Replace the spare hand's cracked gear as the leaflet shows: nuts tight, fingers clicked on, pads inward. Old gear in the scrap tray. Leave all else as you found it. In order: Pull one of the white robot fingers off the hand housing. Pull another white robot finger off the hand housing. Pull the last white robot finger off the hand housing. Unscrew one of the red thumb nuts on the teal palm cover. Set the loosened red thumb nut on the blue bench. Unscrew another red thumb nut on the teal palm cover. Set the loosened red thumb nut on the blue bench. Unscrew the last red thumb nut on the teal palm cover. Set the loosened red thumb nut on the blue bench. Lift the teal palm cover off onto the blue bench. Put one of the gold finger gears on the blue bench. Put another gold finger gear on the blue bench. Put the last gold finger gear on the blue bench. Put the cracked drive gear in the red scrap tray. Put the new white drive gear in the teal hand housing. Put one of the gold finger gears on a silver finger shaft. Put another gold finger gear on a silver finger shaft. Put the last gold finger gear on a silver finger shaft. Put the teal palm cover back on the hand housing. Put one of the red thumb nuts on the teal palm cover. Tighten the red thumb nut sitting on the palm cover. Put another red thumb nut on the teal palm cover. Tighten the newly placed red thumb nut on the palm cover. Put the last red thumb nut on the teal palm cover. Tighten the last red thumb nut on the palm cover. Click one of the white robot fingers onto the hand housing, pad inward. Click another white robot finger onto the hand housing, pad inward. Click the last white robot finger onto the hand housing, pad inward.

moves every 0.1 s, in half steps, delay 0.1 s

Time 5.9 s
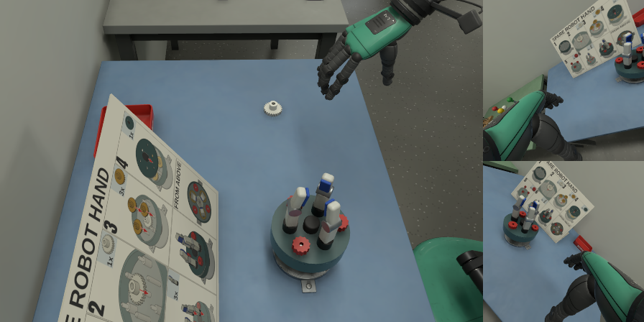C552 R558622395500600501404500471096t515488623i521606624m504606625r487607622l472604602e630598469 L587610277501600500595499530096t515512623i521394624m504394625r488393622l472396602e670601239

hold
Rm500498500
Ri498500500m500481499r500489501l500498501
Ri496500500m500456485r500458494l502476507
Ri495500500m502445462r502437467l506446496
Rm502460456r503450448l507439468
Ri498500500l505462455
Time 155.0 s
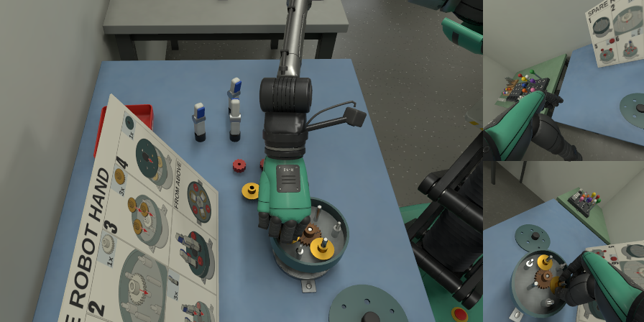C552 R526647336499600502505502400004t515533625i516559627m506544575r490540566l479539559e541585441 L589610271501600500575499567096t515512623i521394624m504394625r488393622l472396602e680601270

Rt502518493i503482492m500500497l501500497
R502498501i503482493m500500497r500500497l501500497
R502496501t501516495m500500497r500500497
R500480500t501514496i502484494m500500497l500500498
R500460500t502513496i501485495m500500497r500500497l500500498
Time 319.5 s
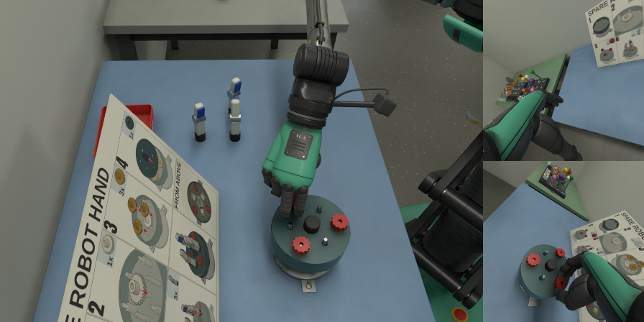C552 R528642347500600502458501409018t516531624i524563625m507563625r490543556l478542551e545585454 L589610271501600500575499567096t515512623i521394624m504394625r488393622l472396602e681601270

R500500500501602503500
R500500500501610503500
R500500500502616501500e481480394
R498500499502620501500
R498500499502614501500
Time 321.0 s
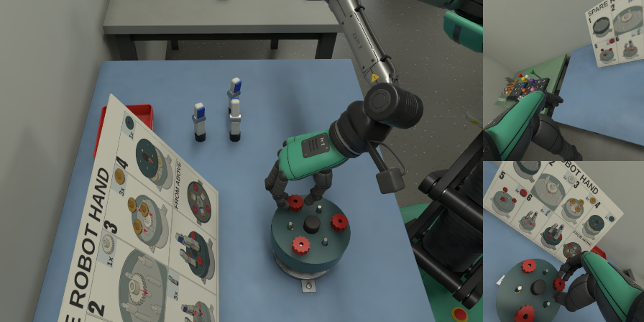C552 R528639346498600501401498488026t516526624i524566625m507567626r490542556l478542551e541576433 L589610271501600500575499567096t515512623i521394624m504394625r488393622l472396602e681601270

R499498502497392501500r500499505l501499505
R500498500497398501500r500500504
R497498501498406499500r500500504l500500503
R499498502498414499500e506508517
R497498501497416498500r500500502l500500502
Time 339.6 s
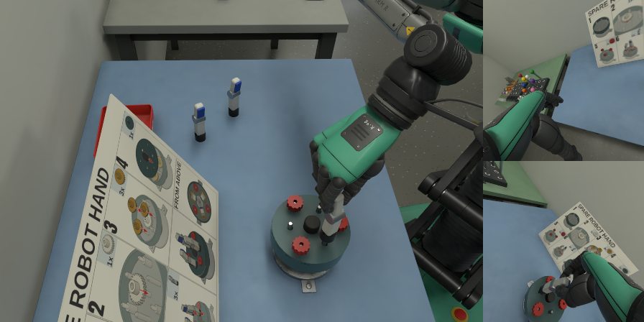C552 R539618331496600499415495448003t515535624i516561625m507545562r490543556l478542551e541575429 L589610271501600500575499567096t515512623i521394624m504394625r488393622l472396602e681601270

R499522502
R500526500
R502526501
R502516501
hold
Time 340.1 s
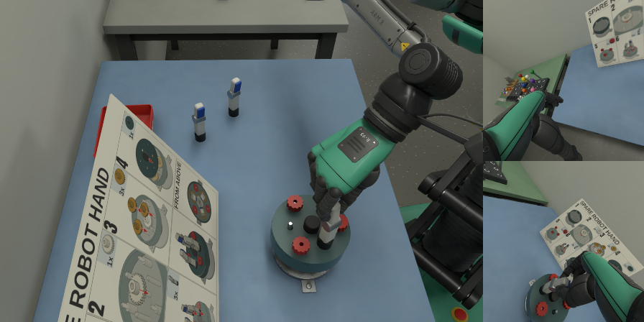C552 R539624331495600498415494448003t515535624i516562625m507545562r490543556l478542551e540578429 L589610271501600500575499567096t515512623i521394624m504394625r488393622l472396602e681601270

hold
hold
R500510500
R500516500
R499520502
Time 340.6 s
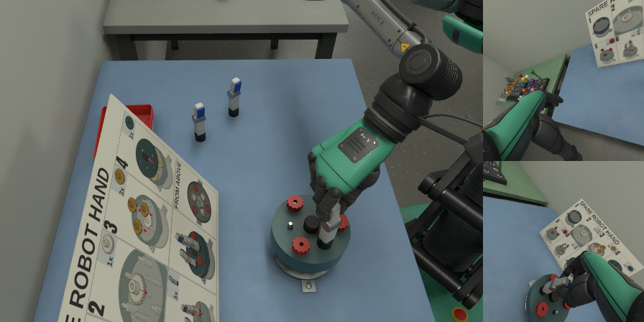C552 R539624331494600497415494448003t515536624i516562625m507545562r490543556l478542551e540578429 L589610271501600500575499567096t515512623i521394624m504394625r488393622l472396602e681601270

R499524502
R499526502
hold
R497524501
R497522501
R498514499e500496500
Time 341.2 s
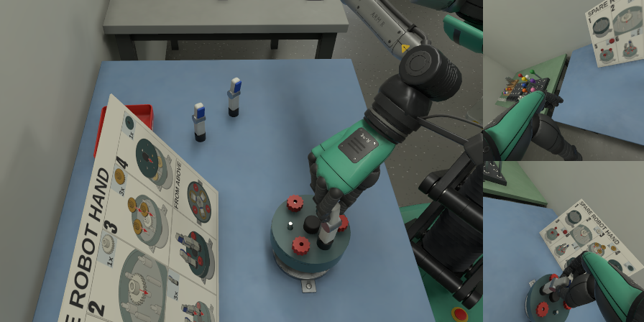C552 R539624331494600497415493448003t515536624i515562625m507545562r490543556l478542551e540578429 L590610271501600500575499567096t515512623i521394624m504394625r488393622l472396602e681601270

R498504499
R497500501
R499496502
R500496500
R500496500
hold
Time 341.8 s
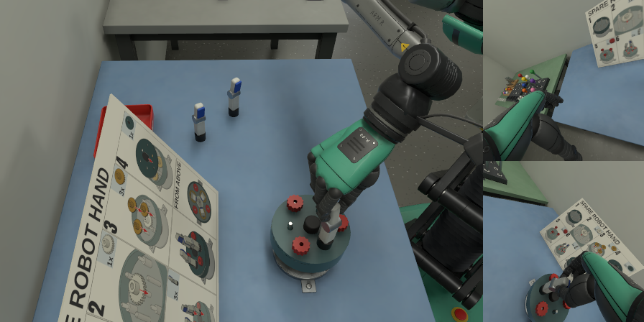C552 R539624331495600498415495448003t515535624i516562625m507545562r490543556l478542551e540577429 L589610271501600500575499567096t515512623i521394624m504394625r488393622l472396602e681601270

hold
Rt503527488i505474488
R500494500t501510497i502491497
R500480500t500499500i500501500
R499466502t500499500i500501500
R500458500t500499500i500502500
R500462504t500499499i500502500
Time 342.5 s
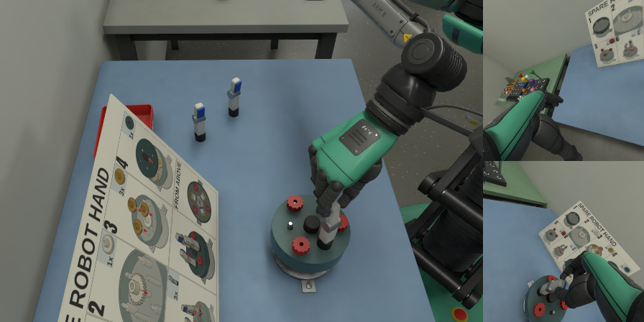C552 R538619331495600498415494448007t515532624i515564625m507545562r490543556l478542551e541576429 L589610271501600500575499567096t515512623i521394624m504394625r488393622l472396602e681601270

R489462526500498500500t500494499i500505500m500500502r500499501l500499501
R477464554501496498500t500490500i499508500m500499506r500497503l500499504
R468484581501496498500i500506500r500500505l500499503e512510590
R460506599501494498500m500500506r500499504l501499506
R458520607501494498500m500500506r500500506
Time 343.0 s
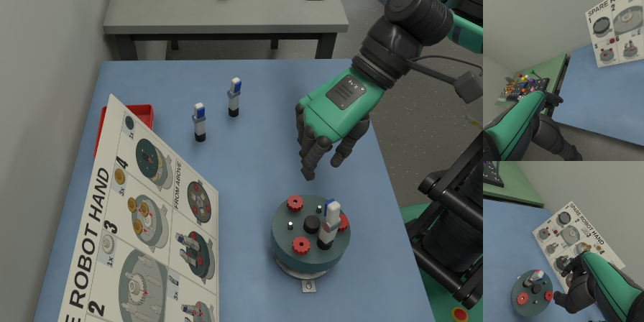C552 R533612344495600498416495446019t515524624i515571625m507544568r490541560l478540554e542576441 L589610271501600500575499566096t515512623i521394624m504394625r488393622l472396602e681601270

R458528607503494499500r500499505
R458528603503494499500m499499503r500500504l500500502
R458528603501494498500
R457528605501494498500m500500501
R457526605503494499500i499500500
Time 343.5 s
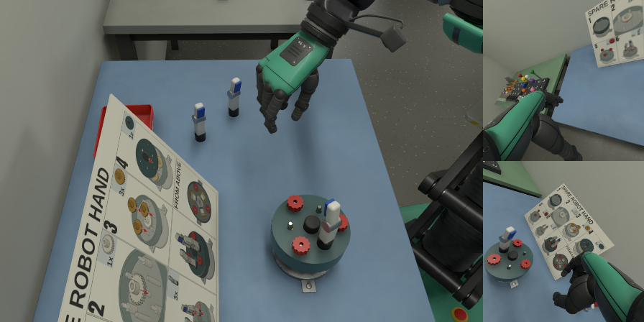C552 R522619373497600499420497441020t515523624i516572625m506543574r490540566l478540559e554587470 L589610271501600501575499567096t515512623i521394624m504394625r488393622l472396602e681600270

R457526605503496499500
R458528603501496498500e567536556 Le500502500
R458528603501494498500e562536544
R458528603501494498500
R457530605503494499500
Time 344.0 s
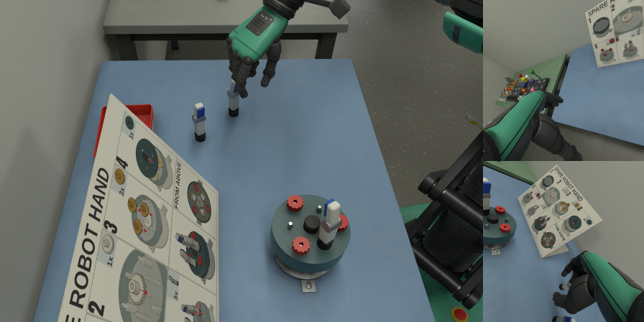C552 R510627401499600501423500436020t515523624i515572625m507544574r490541566l478540559e572597487 L589610271501600500575499567096t515512623i521394624m504394625r488393622l472396602e681601270

R460532599503494499500
R469532579e532516512
R478532557500498500500
R487518530
hold
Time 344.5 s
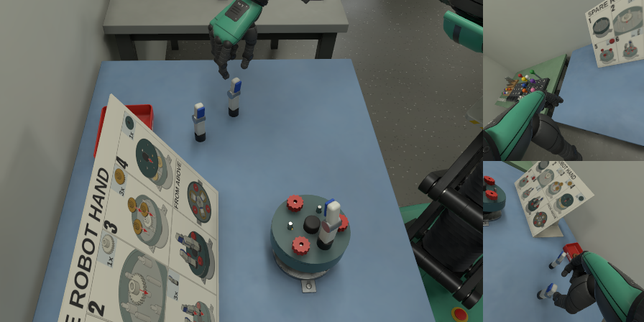C552 R502635422500600501426501433020t515523624i515572625m507544574r490541566l478540559e583601492 L589609271501600500575499567096t515512623i521394624m504394625r488393622l472396602e681600270

R500500500502500501500
hold
hold
R500508500500502500500
R501518498500504500500
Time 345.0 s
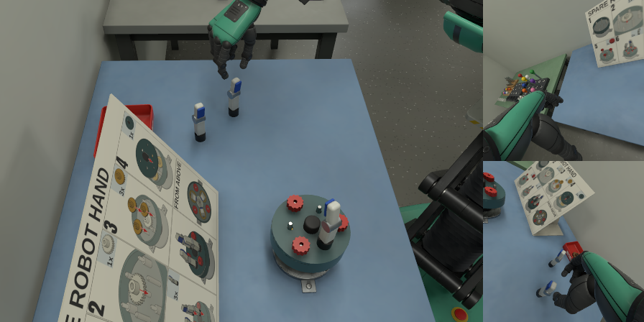C552 R502636423500600502426501433020t515523624i515572625m507544574r490541566l478540559e584601492 L589610271501600500575499567096t515512623i521394624m504394625r488393622l472396602e681600270

R503526499
R502532501
R499534502
R500534500t500502500i500498500
R500520500t500504500i500495500
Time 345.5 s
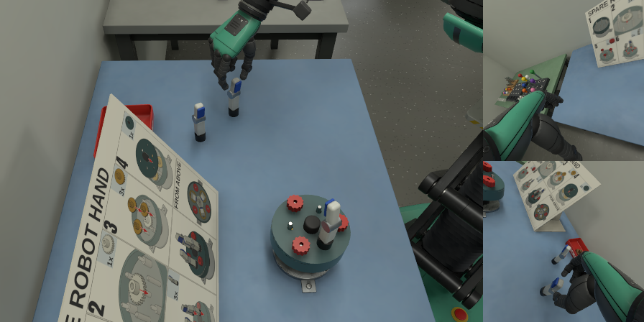C552 R502643423500600502425501434020t515523624i515572625m507544574r490541566l478540559e585601493 L589610271501600500575499567096t515512623i521394624m504394625r488393622l472396602e681600270

Rt500504500
Rt500504500i500495500
R502500501500498500500t500503500i500495500
Rt500503500i500495500
R500500500t500503500i501495500
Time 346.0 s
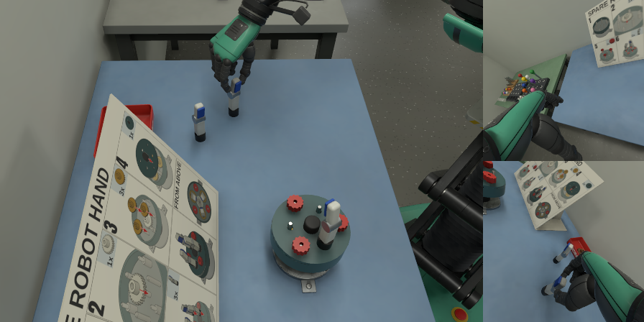C552 R502646423500600502425501434011t515528624i515565625m507544574r490541566l478540559e585601493 L589610271501600500575499567096t515512623i521394624m504394625r488393622l472396602e681600270

Rt500504500i501495500
Ri501495500
Rt500499500i500499500
Rt501513496i502486495m500500499r500500499l500500499
Rt503527489i505474488m500500497r500500497l500500497
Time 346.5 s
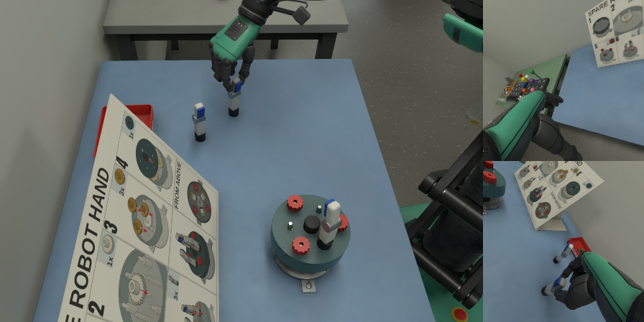C552 R502646423500600502425501434007t515530624i516561626m507544574r490541566l478540559e585601493 L589610271501600500575499567096t515512623i521394624m504394625r488393622l472396602e681600270

Rt504536483i506467481l501500497
Rm500500497r500500497
R503498499t504535484i507467482m500500497r500500497l501501498
Rm500500497l500500498
Rm500500497r500500497l500500498
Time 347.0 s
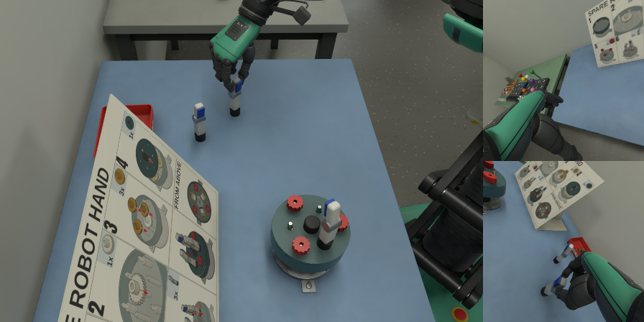C552 R502646423500600502425501434004t515532624i517559625m507544570r490540562l479540556e585601493 L589610271501600500575499567096t515512623i521394624m504394625r488393622l472396602e681600270

Rm500500497l500500498
Rt506535483m500500497r500501497l500501498
R500494500
R500486500m500500497l500501498
R506474482500494500500r499501498
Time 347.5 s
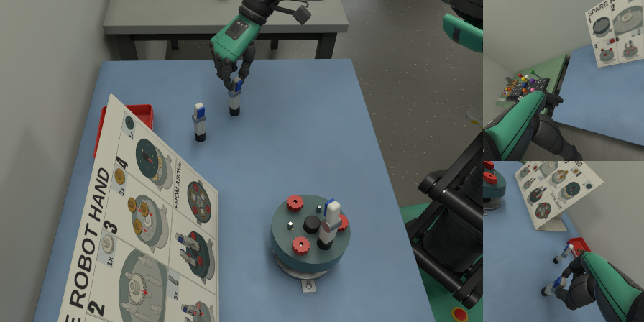C552 R502646423500600502425501434004t515533624i516559625m507544566r490541558l479541553e585601493 L589610271501600500575499567096t515512623i521394624m504394625r488393622l472396602e681600270

R514462453500486500500e477498491
R521454424500480500500e458496480
R527452402500474500500
R532454391500470500500
R534458388500468500500
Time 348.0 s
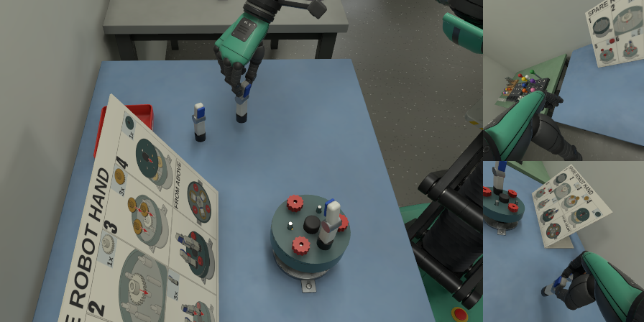C552 R507634405500600502438501422004t515533624i516559625m507544563r490542556l478541551e577599489 L589610271501600500575499567096t515512623i521394624m504394625r488393622l472396602e681601270

R534460388500468500500
R532458387497468501500
R532460387497470501500
R534458388498470499500
R534460388498468499500
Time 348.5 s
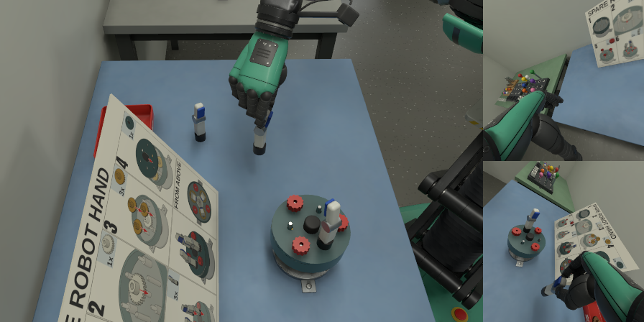C552 R516624374499600502463501407004t515533624i516559625m507544563r490542556l478541551e558591475 L589610271501600500575499567096t515512623i521394624m504394625r488393622l472396602e681601270

R534460388499468502500e449458417 Le500498500
R534464388499470502500e455456411
R532468387497470501500e463462406
R529490403498474499500
R519512432498482499500
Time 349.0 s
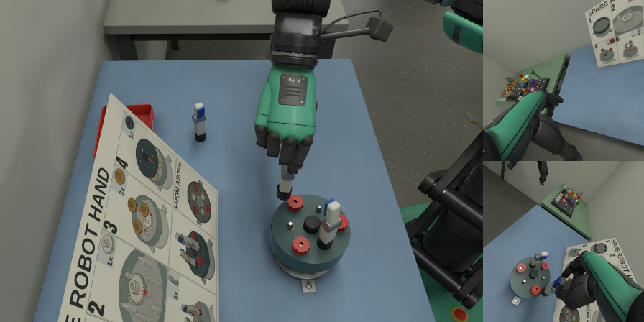C552 R525615343499600502492502400004t515533624i516559625m507544563r490542556l478541551e545580451 L589610271501600500575499567096t515512623i521394624m504394625r488393622l472396602e681600270

R510522464497490501500
R504512489
hold
hold
hold
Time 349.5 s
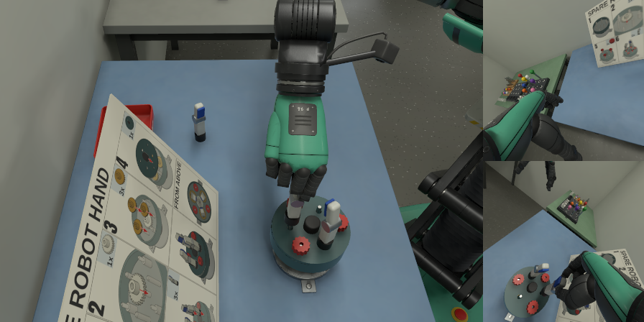C552 R527618336498600501498501400004t515533624i516559625m507544563r490542556l478541551e542579443 L589610271501600500575499567096t515512623i521394624m504394625r488393622l472396602e681600270

R499504502500498500500
R499510502
R499516502498498499500
R500522500
R500526500
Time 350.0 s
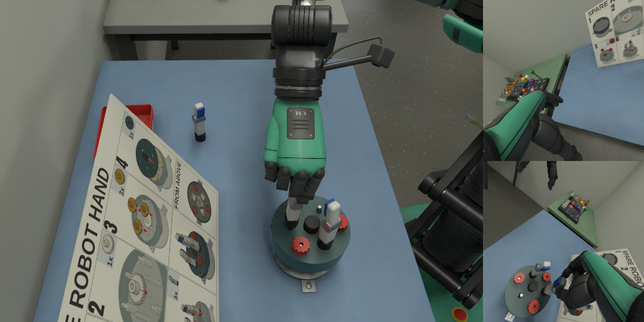C552 R527620337499600500500500400004t515533624i516559625m507544563r490542556l478541551e542580443 L589610271501600500575499567096t515512623i521394624m504394625r488393622l472396602e681600270

R502524501
R502514501
hold
R500504500
hold
hold
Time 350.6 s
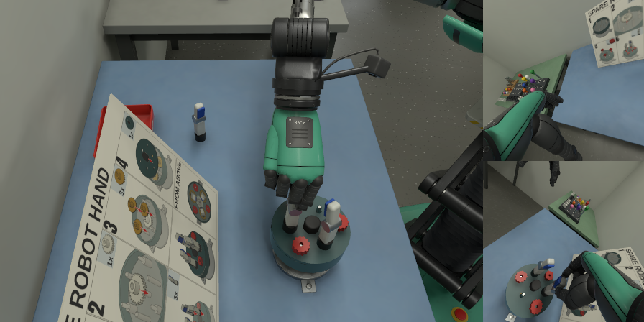C552 R527624337499600500500500400004t515533624i516559625m507544563r490542556l478541551e542582444 L589610271501600500575499567096t515512623i521394624m504394625r488393622l472396602e681600270

R500510500
R500514500
R500520500
R499524502
R497524501503500499500
R497524501
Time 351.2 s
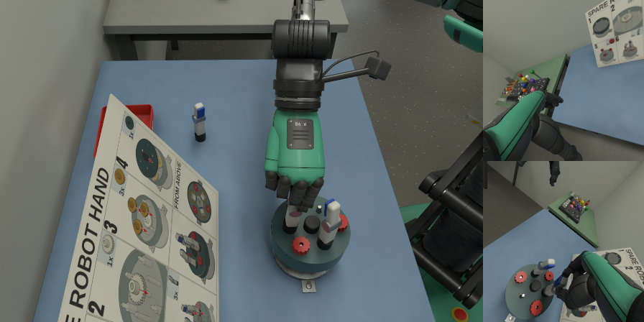C552 R527625336499600499500499400003t515533623i516559625m507544563r490542556l478541551e542582444 L590609271501600500575499567096t515512623i521394624m504394625r488393622l472396602e681600270

hold
R499522502
R499512502
R497504501
R497498501
R500494500
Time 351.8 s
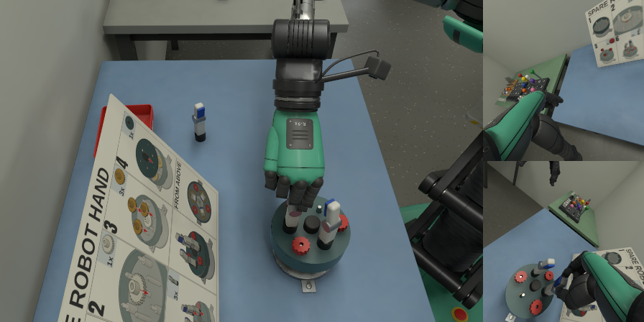C552 R527624336499600500500500400004t515533623i516559625m507544563r490542556l478541551e542582444 L589610271501600500575499567096t515512623i521394624m504394625r488393622l472396602e681601270

hold
hold
Rt502518494i503482493
R500492500500498500500t500501500i500499500
R500480500t500499500i500501500e501488498
R500466500t500499500i500501500e502480497
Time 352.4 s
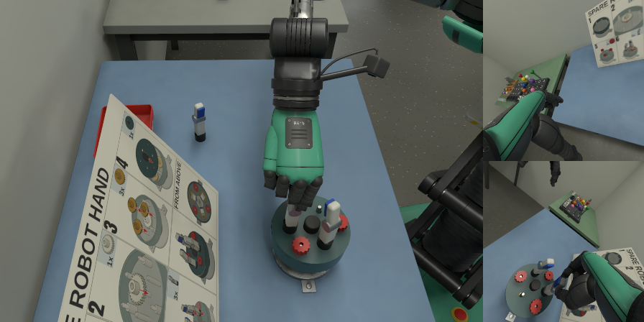C552 R527624336499600500501500400006t515531624i516560626m507544563r490542556l478541551e542582443 L589610271501600500575499567096t515512623i521394624m504394625r488393622l472396602e681600270

R502460501t500499499i500502499e502482497
R500462504500502500500t500498499i500502499e502490501
R487464522500510500500t500493500i499509500m500500502r500499504l500499502
R472470544500520500500t500493501i499509501m500499507l501498505
R458490568500530500500r500499507
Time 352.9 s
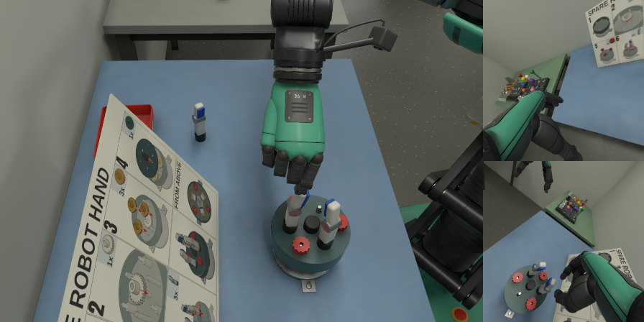C552 R525613339499600500495500400014t515526624i515567625m507544565r490541558l478541552e543579444 L589610271501600500575499567096t515512623i521394624m504394625r488393622l472396602e681601270

R447514585503536499500m500500503l500499502
R442528591503540499500m499500502r500500504l500500502
R442536591502540501500m499500502
R443538589500540500500r500500502
R444538588501540498500m500500502l500500502
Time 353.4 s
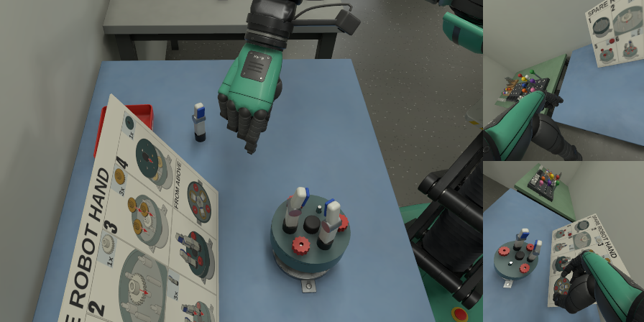C552 R510619362499600501461500408020t514522624i515571626m506543571r490541565l478539557e549584461 L589610271501600500575499567096t515512623i521394624m504394625r488393622l472396602e681601270

R443536589503540499500m500500502
R443536589502538501500m500500502
R443536589502538501500m500501502l501500501
R444536588502540501500
R447534582500538500500
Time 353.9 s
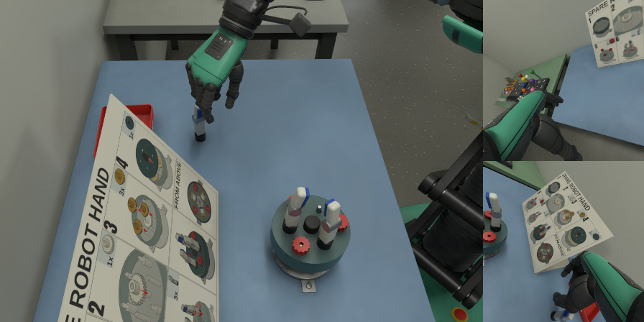C552 R496628384499600501433500426020t514522624i515571626m506543573r490540566l478539559e557590474 L589610271501600500575499567096t515512623i521394624m504394625r488393622l472396602e681601270

R451532575500534500500
R463524559503526499500
R475516539503518499500
R487506518
hold
